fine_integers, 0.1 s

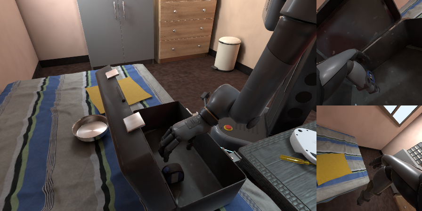R 606 3 482, 0 0 -100, 100 0 0, 96, tips 17 -13 122, 29 106 124, 6 107 125, -18 107 121. L 316 581 96, 14 11 -98, -72 -67 -18, 82, tips 17 1 124, 28 -96 125, 6 -98 124, -17 -98 121. Camera 218 972 543, 32 -76 -57, -92 -39 0
60617,320,48227,-22207,-22221,5,9600,1683,-1269,12194,2905,10594,12350,560,10698,12462,-1797,10677,12109,31576,58141,9645,-27330,11907,-1287,8155,1724,87,12424,2810,-9640,12515,560,-9795,12437,-1718,-9815,12134

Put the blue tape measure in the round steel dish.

60626,294,48219,-22203,-22222,1,9600,1682,-1267,12195,2905,10594,12350,560,10697,12462,-1797,10676,12109,31473,59079,9732,-26998,12047,-1479,7167,1724,-113,12424,2810,-9540,12515,560,-9595,12437,-1717,-9702,12130
